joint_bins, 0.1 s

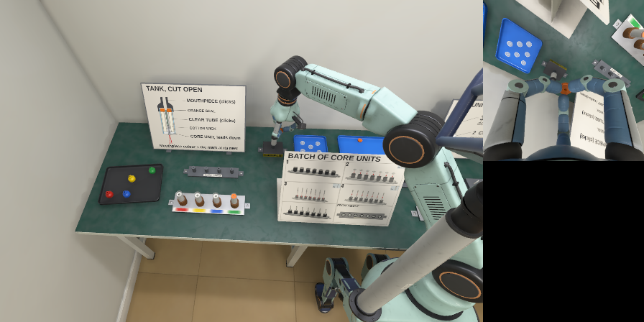R joints -47 37 55 -8 82 -43, 419 441 258, 0 0 -100, -2 100 0, 14, tips 0 -11 133, 14 9 133, -15 9 132. Torso joints 218. Base. Camera -188 550 996, 54 3 -84, 4 -100 -2

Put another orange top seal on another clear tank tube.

128 129 127 128 128 128 0 128 128 128 128 128 128 128 128 128 128 118 138 128
